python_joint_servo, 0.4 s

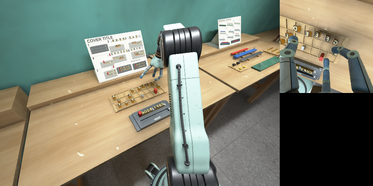R joints 54 31 74 20 73 66, 365 -425 102, 12 15 -98, -59 -79 -19, 75, tips 0 -87 145, 22 12 147, -21 12 147. Torso joints 204. Base. Camera 28 146 577, 45 -57 -69, -78 -62 0
arm.servo_j([0.945, 0.549, 1.289, 0.346, 1.272, 1.157])
arm.gripper.move(0.075)
arm.move_thumb(0.000, -0.087, 0.145)
arm.move_index(0.022, 0.012, 0.147)
arm.move_middle(-0.021, 0.012, 0.147)
torso.move(0.204)
base.move(0.000, 0.000, 0.000)

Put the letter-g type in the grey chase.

arm.servo_j([0.942, 0.655, 1.225, 0.356, 1.216, 1.179])
arm.move_thumb(0.000, -0.088, 0.145)
arm.move_index(0.022, 0.013, 0.147)
arm.move_middle(-0.022, 0.012, 0.147)
